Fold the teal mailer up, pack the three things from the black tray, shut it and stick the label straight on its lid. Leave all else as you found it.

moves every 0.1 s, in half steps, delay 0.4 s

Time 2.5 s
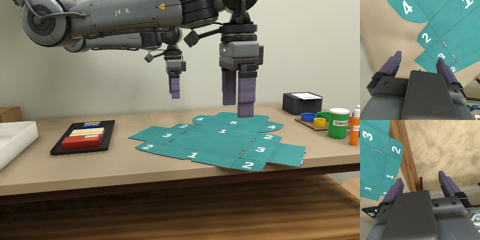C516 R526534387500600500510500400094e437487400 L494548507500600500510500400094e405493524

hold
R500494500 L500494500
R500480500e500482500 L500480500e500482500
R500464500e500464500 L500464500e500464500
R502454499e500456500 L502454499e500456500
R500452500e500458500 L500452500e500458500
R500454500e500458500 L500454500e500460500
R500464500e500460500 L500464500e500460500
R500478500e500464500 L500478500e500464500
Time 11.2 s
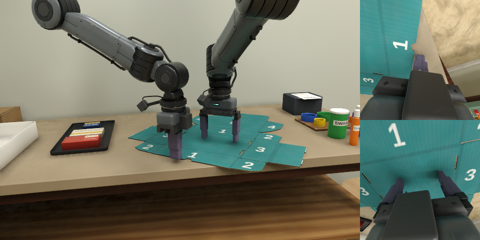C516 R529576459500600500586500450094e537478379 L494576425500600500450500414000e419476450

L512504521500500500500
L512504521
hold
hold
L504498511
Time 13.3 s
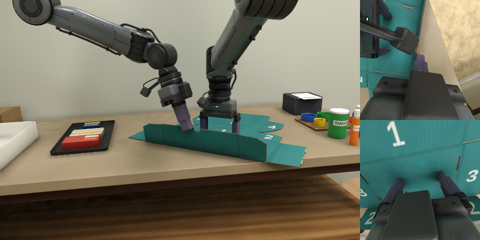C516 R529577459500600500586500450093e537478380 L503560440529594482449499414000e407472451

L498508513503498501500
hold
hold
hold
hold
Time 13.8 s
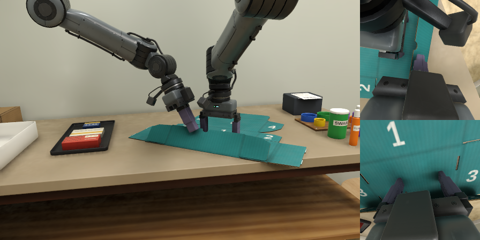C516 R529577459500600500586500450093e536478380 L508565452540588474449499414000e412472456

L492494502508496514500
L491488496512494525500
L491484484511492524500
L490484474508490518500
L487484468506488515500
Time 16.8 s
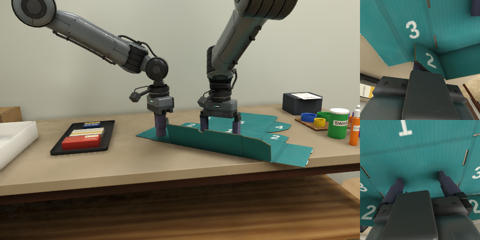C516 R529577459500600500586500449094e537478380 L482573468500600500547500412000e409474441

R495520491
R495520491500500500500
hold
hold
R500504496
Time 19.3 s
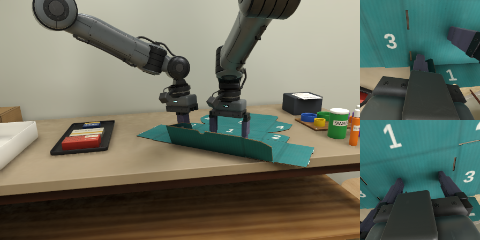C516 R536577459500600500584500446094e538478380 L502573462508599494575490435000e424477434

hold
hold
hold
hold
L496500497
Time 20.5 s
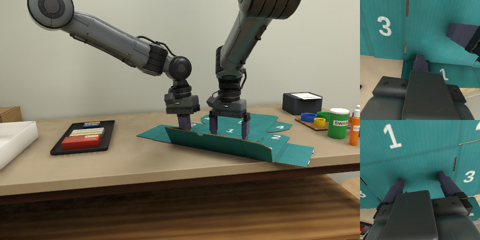C516 R536577459500600500584500446094e538478380 L502573458509599494583490446000e423477429

L469500560
L489496584
L498494595
L497496593
L500500594
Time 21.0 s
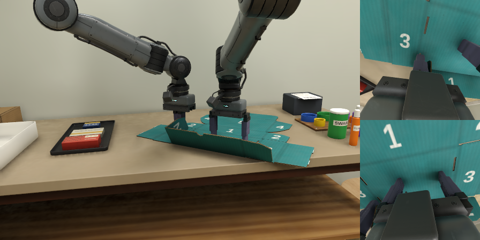C516 R536577459500600500584500446094e538478380 L496573469500600499584500446000e423477435

L500506591
L502512581
L502518565
L502524536
L502524508
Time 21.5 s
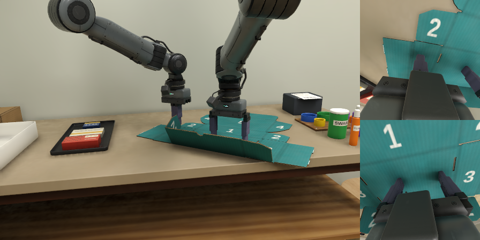C516 R536577459500600500584500446094e538478380 L495572495500600499584499446000e432478444

L509514491
L514504488
L512502489
hold
L509496491
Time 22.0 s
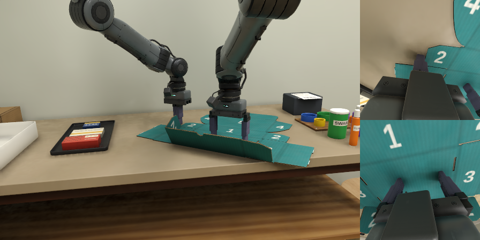C516 R536577459500600500584500446094e538478380 L497578509500600499584499446000e440477456

L509490491
L509482491
L509476488
L511470487
L515466485
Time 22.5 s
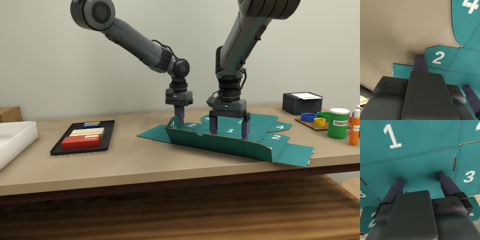C516 R536577459500600500584500446094e538478379 L498577508499600500584501446000e441477455

L523462480
L530458476
L542462468
L550470463
L557484459
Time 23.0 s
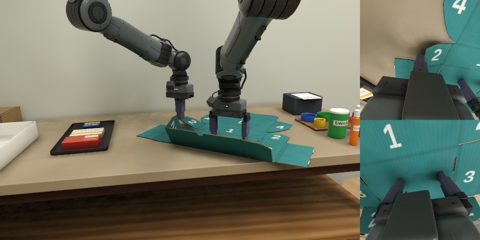C516 R536577459500600500584500446094e538478379 L499571508499600500584501446000e439478452

L559494458
L557508459500500500500
L556522460
L550534466
L539542471
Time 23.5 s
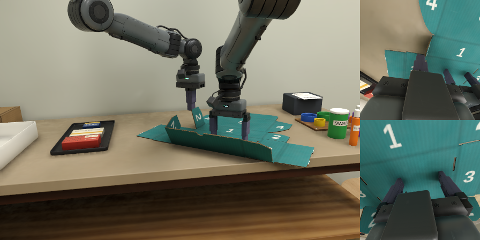C516 R536577459500600500584500446094e538478380 L509561501500600500584500446000e442478448

L526544481
L516540487
L509532491
L503524494
L499514498
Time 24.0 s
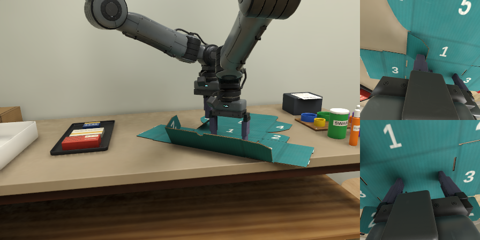C516 R536577459500600500584500446094e538478380 L525567491499600500584500446000e452477451

hold
hold
L483480498e470508496
L465456494
L444458485
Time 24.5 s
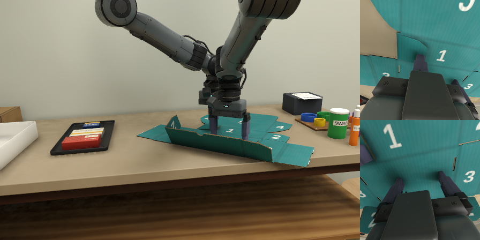C516 R536577459500600500584500446094e538478380 L528575489500600499584500446000e457475453

L437474478502500499540
L440494478512500493540
L449506482523500487540
L456510479527500483540
L461510476528500480540
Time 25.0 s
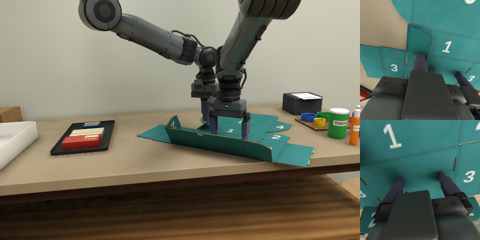C516 R536577459500600500584500446094e538479380 L520567487500600500584500446000e447478449

L463510470529500482540
L465508469529500482540
L465508467529500482540
L466510468527500483528
L478516478517500489500
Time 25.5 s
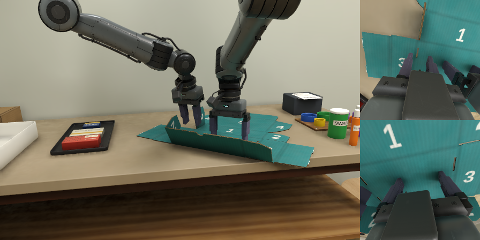C516 R536577459500600500584500446094e538479380 L508568482513597520584500446038e422477448

L492522493
L506518510
R497516490 L513514523
R494492490 L514516524
R494462485500500500460 L512518521
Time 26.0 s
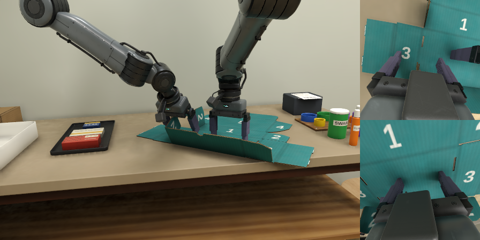C516 R536577459500600500584500446094e538478380 L500572474527587542584500446094e412474449

R497436470500500500460 L504522507e518502508
R497426449500500500460 L498524497
R495432429 L495520491
R497440420
R499456411
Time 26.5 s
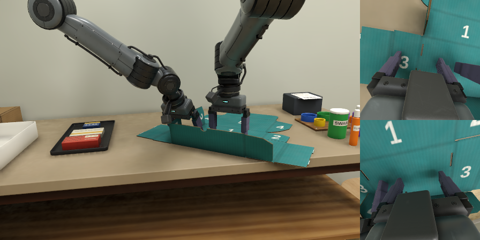C516 R535571457500600500584500446094e538479376 L504575480527587541584500446094e416475450

R499472402
R501486399
R505502401500500500460
R509532417500500500460
R511562437500500500460
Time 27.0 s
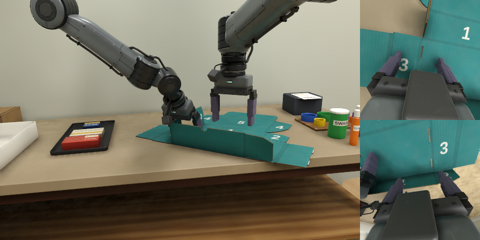C516 R535555437500600501584500446089e544475353 L504575480527587541584500446094e418475450

R510582465500500500462
R510586485
R507554496
R503516496
hold
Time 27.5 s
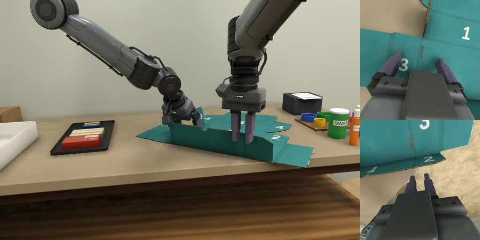C516 R537564415500600501584500446017e541467335 L504575480526587541584500446094e418475451

hold
hold
hold
R501500493
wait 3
R542500509
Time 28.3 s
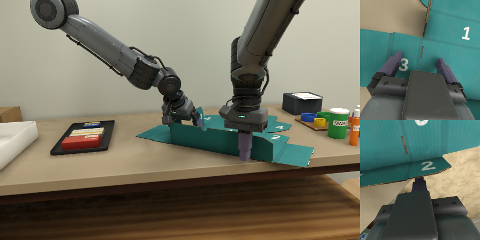C516 R538573415500600501584500446000e538468339 L504575480526587541584500446094e418475450

R580500524
R571500538
R539500549
R510500563
R491500567
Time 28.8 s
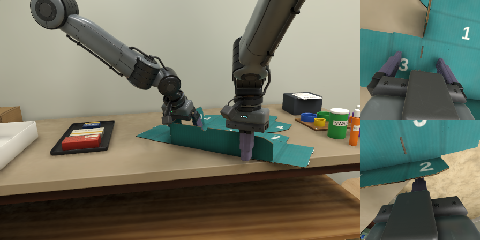C516 R539573415500600501584500446000e538469339 L504575480527587541584500446094e418475451

R474500556
R465500540
R458500523
R455500514
R456500504
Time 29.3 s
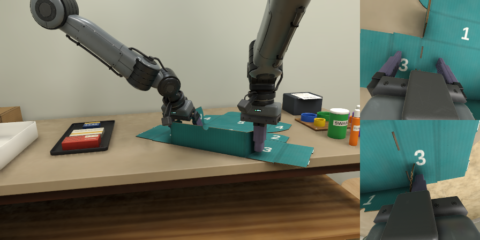C516 R551573430500600501584500446000e539474352 L504575480527586543584500446094e418475450

R458500494
R465500487
R476502486
R487502489
hold
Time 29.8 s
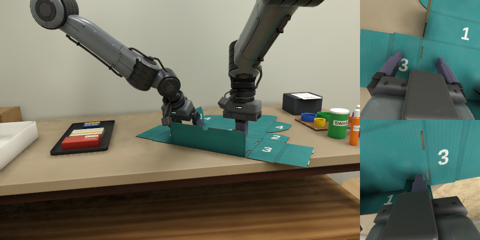C516 R540573438500600501584500446000e540476357 L504575480528586543584500446094e418475450

hold
hold
R527500499
R556500501
R567500493
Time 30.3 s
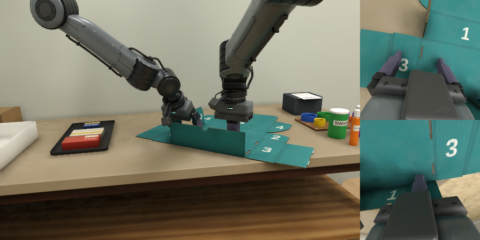C516 R535573436500600501584500446000e539476356 L504575480528586543584500446094e417475450

R558502481
R569500496
R583496522
R588494538
R587496537
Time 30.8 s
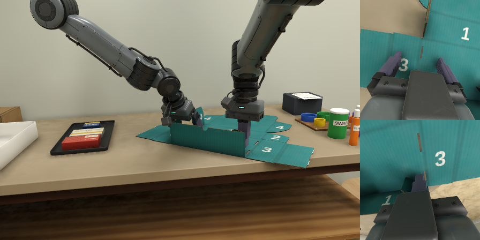C516 R544573437500600501584500446000e540476356 L504575480528586543584500446094e417475450

R587500537
R584506536
R574514534
R558520530
R530522518
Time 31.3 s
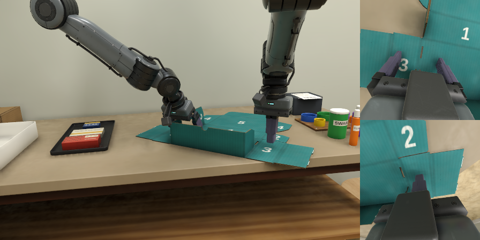C516 R566572442500600501584500446000e542477364 L504575480528586543584500446094e418475450

R506522503
R489514501
R483504507
R485504506
R488504502500500500500
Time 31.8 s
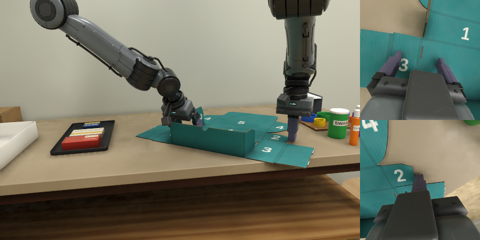C516 R583576451500600501584500446000e550479378 L504575480528586543584500446094e417475450

R489498501
R488492502
R488484502
R486476503
R482470505
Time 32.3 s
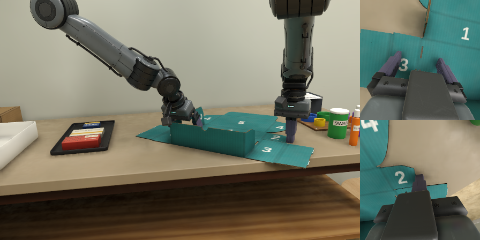C516 R583578452501600500584499446000e551479379 L504575480528586543584500446094e417475450

R481466506
R472462511
R464458518
R454462523
R445470528
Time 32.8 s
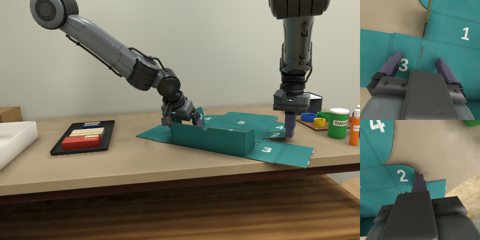C516 R582572453501600500584499446000e550479377 L504575480528586543584500446094e417475450

R437484535
R437496535
R440508536
R440522536
R448534531
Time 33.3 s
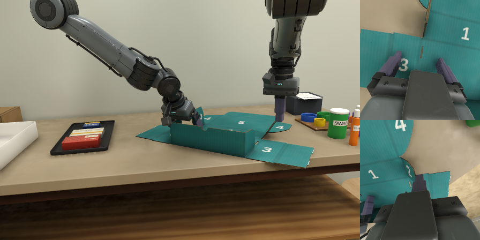C516 R573561458501600500584499446000e547479376 L504575480528586543584500446094e417475450

R458542523
R469544515
R480540509
R490532503
R495524498
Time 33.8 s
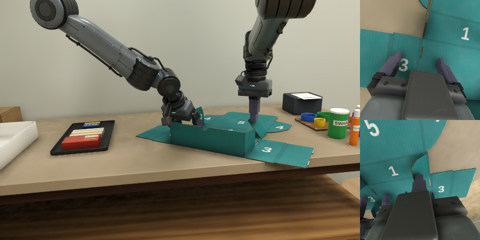C516 R558564468501600500584500446000e546479384 L504575480528586543584500446094e418475450

R498514497
hold
hold
R514482497 L490522487
R532458500 L489524483
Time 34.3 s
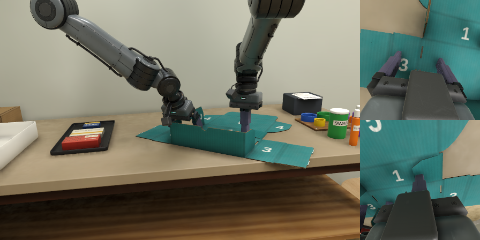C516 R552575472501600500584500446000e545478391 L504575480528586543584500446094e418475450

R554458511 L489526483
R564476524
R563498531
R555518529
R543528504
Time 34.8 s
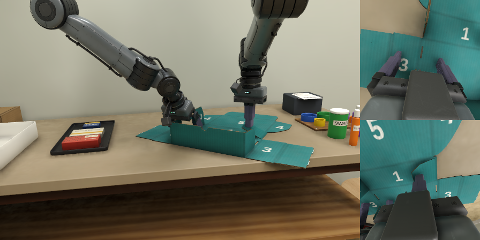C516 R557569473500600501584500446000e546478390 L504575480528586543584500446094e417475450

R531526478
R511518466
R494506473
R490492483502500499500
R492484482503500498500
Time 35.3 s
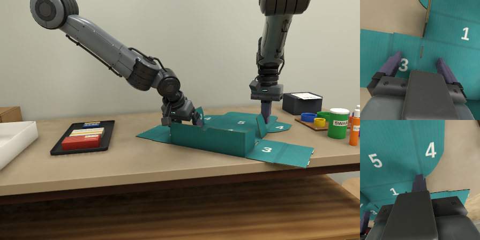C516 R573571479500600500584500446000e552476400 L504575480528586543584500446094e417475450

R490478478505500497500
R486474476504500495500
R482472471506500494500
R479470466506500494500
R476472456508500493500
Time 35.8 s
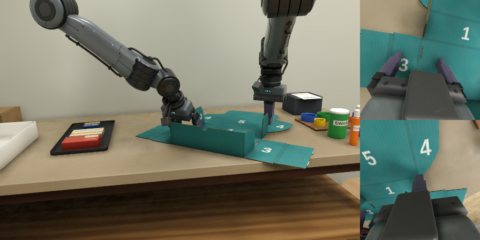C516 R573569476502600504584500446000e551477394 L504575480528586543584500445094e417475450

R472474454510500494500e505500426
R467480449510500494500
R464488447510500494500
R464496447509500495500
R464504447508500493500
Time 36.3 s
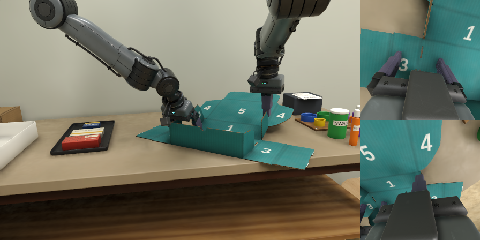C516 R569560469509599513584500446000e550479378 L504575479529586542583500444094e417475450

R465512449508500493500
R468518451507500496500
R473522460507500496500
R478522469505500497500
R486518478503500498500
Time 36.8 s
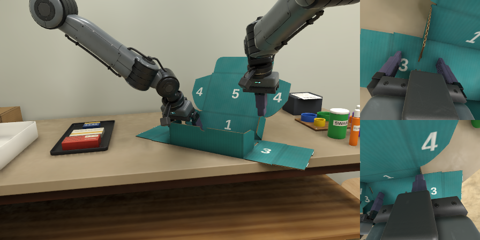C516 R562556459515596523584500446000e554476360 L504575479529586542583500444094e417475450

hold
hold
hold
L491510489500498500466
L492500490502500499460
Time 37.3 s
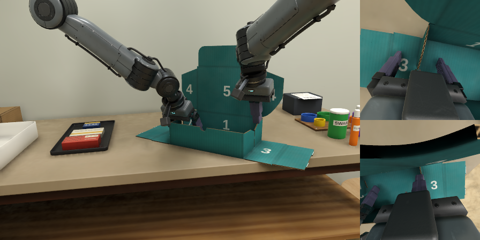C516 R556559451519594529584500446000e556474353 L504575479529586542583500444094e417475450

L493498492502500499460
L496500497502500499460
L500504500
L500504500500500500460
L500504500500500500460
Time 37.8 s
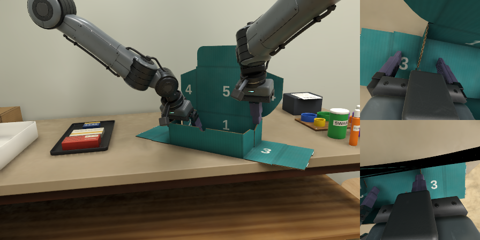C516 R556559451519594529584500446000e556474352 L503575478529586542582500443094e416475450

L500504500500498500460
L500502500500498500460
L499502498502500499500
hold
L497504499
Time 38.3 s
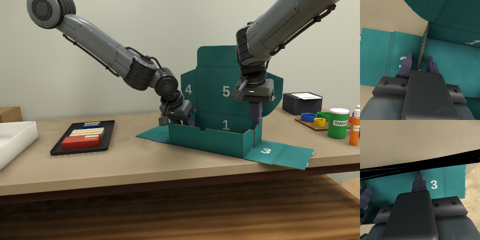C516 R556559451519594529584500446000e556474352 L503575478529586542582500443033e416475450

hold
L497506499
L495514496
L494524494
L493526492
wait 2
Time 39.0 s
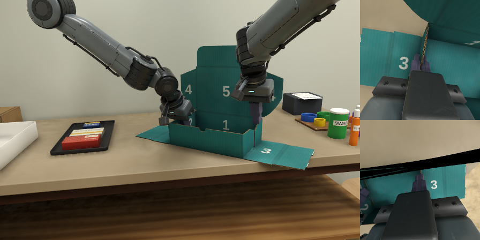C516 R556559451519594529584500446000e556474352 L503574478529586543583500444007e416475450

R520488475497500502500
R543476449494500506500
R557488425492502507500
R561506416491502505500
R564516414491502505500
R564522417491500505500
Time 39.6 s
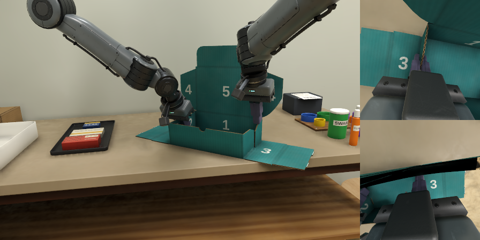C516 R556559450519594529584500446000e557473350 L503575478529586543583499444007e416475450

R560540426491500505500
R554558436491502505500
R542566452494502506500
R531566465496502505500
R517546481497500502500
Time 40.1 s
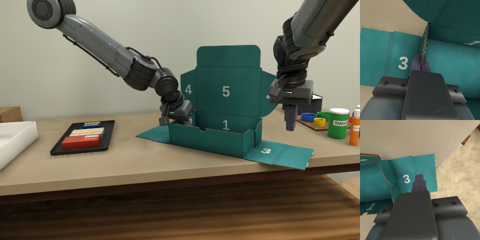C516 R574560428514597520583500445000e554467336 L503575478529586542583499444007e416475450

R502526495
R489512504
R483502507
R488500502
hold
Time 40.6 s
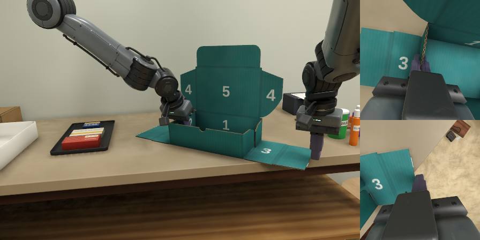C516 R585576417510598515583500444000e555469339 L503575478529586542583500444007e416475450

hold
hold
R488496502
R488492502
R488486502
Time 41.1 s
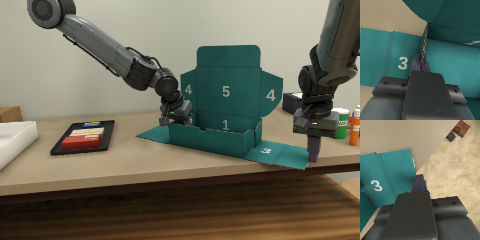C516 R584577418511598514583499444000e555469340 L504575478530586542583499444007e416475450

R488480502
R485472506
R483466507
R478462510
R473460513e495494487
R465464519
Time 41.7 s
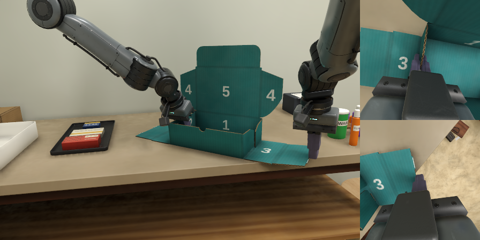C516 R584574418511598514583499444000e555469339 L504575478530586542583499444007e416475450

R460472522
R456484524
R456498524
R460512522
R465520519
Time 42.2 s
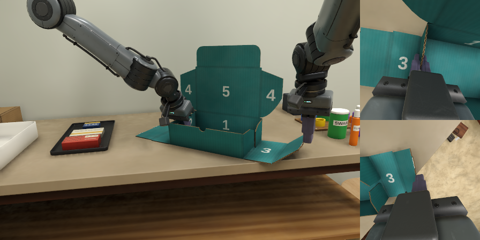C516 R579564421511598514583499444000e553467336 L504575478530586542583499444007e416475450

R469508517
R471490514
R473478513
R471472514500500500540
R466472517500500500540
